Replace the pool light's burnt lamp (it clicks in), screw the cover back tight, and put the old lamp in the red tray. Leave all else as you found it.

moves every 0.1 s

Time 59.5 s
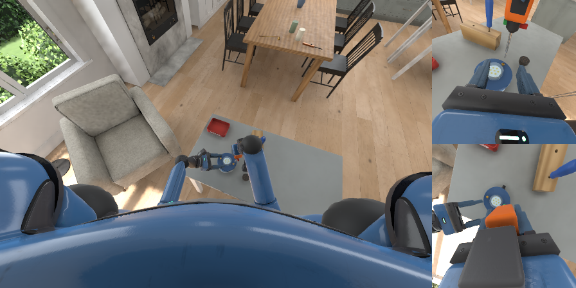C562 R529674329494594535599500517046e554654240 L509702325590542515517500401051e445654240

L492538510497500519472
L505534505498500514500
L506525501499499508500
L502516500
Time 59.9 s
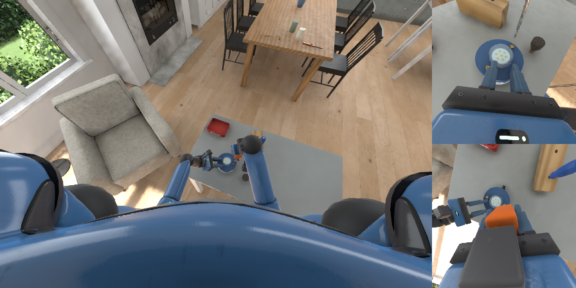C562 R529674329494594534599500517046e553654239 L509715327581557514517500401030e445654245

L500511499
L499508500
L499509499
hold
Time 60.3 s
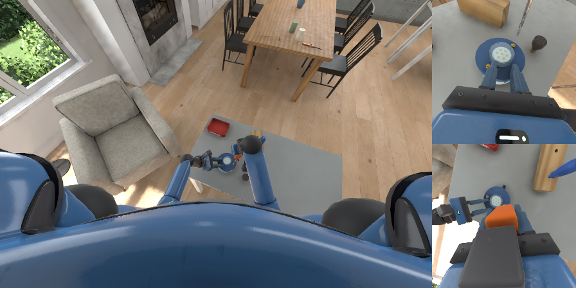C562 R529674329494594535599500517046e554654241 L510716328582556515517501402030e446654248

hold
hold
hold
hold
hold
